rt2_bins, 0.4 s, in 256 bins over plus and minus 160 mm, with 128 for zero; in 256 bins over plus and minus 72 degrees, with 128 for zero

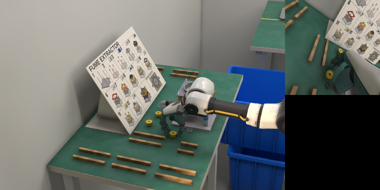R 541 -373 28, 1 0 -100, 96 -27 1, 38, tips 15 20 125, 24 73 125, 6 73 125, -10 40 66, -21 39 60. Base. Camera 164 781 893, 34 -80 -50, -93 -36 -6

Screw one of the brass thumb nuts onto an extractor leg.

0 128 128 125 128 128 128 155 128 128 128 128 128 128 128 128 128 128 128 128 128 128 128 128 128 128
